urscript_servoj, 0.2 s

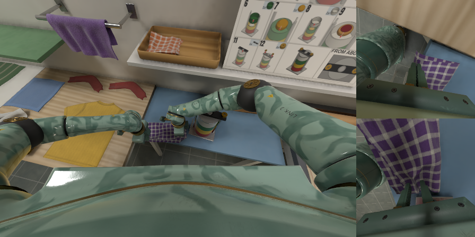R joints 71 1 -121 76 -129 75 -22, 370 -23 15, 0 -14 -99, 100 -5 0, 24. L joints 52 43 -95 103 73 -73 -5, 331 173 20, -1 -11 -99, 100 -7 -1, 2. Torso joints 423. Base. Camera 105 0 662, 48 0 -88, -1 -100 0
servoj([1.2462, 0.0221, -2.1164, 1.3187, -2.2470, 1.3074, -0.3860]) # right
rq_move(200) # right
servoj([0.9022, 0.7432, -1.6547, 1.8030, 1.2760, -1.2708, -0.0833]) # left
rq_move(251) # left
set_torso([0.423])
set_base([0.000, 0.000, 0.0000])

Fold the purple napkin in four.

servoj([1.2423, 0.0250, -2.1192, 1.3321, -2.2563, 1.3044, -0.3699]) # right
rq_move(199) # right
servoj([0.9029, 0.7430, -1.6546, 1.8021, 1.2779, -1.2712, -0.0840]) # left
rq_move(255) # left
set_base([0.000, 0.000, 0.0003])
